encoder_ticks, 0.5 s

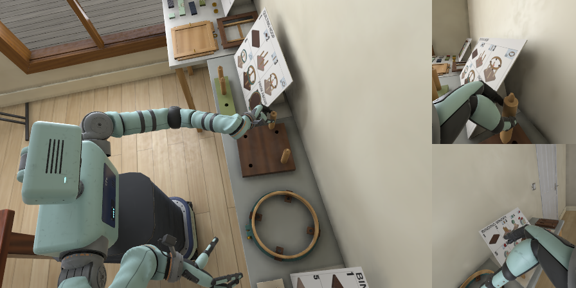R joints 6 132 30 139 -139 78 -29, 469 -249 1175, 78 39 -49, 43 -90 -3, 81, tips 13 -10 103, 18 89 104, 3 90 105. L joints 62 29 -26 78 141 104 -88, 726 243 961, 75 -13 -65, -17 -98 0, 11, tips 13 -23 104, 13 -54 105, 6 -38 53. Torso joints 204. Base. Camera 513 -273 1874, -3 44 -90, 98 -15 -10
2112,3552,2387,3631,469,2936,1714,81,13,-10,103,18,89,104,3,90,105,2750,2373,1755,2937,3653,3235,1043,11,13,-23,104,13,-54,105,6,-38,53,204,0,0,2048

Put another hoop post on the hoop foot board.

2114,3550,2387,3632,470,2936,1712,81,13,-10,103,18,89,104,3,90,105,2784,2331,1777,2828,3687,3120,1070,0,14,-35,101,15,-41,101,6,-38,53,204,0,0,2048
